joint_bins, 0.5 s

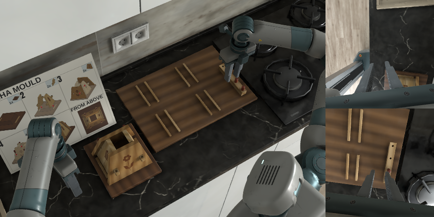R joints 105 65 -93 109 -80 98 -126, 539 -406 96, 0 1 -100, -18 -98 -1, 31. L joints -43 133 53 100 129 -97 -48, 508 330 207, -24 1 -97, 97 0 -24, 33. Torso joints 640. Base. Camera -41 471 1430, 40 -36 -84, -66 -75 1

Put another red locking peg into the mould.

129 133 127 127 127 128 122 62 128 128 128 128 128 128 128 65 128 128 128 128
